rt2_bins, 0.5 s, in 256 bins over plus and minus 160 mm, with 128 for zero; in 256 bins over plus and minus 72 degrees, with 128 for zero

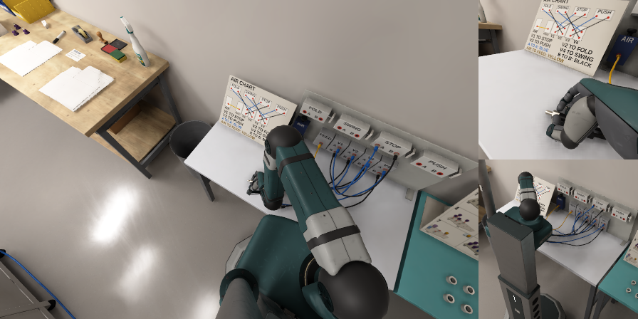R 339 335 853, -10 51 -86, 98 19 0, 3, tips 18 33 105, 19 59 106, 6 43 72. Base. Camera -6 204 1846, 38 22 -90, 50 -86 0

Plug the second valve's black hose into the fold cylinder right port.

0 128 128 122 128 128 128 255 129 136 125 129 121 125 128 128 127 128 128 128
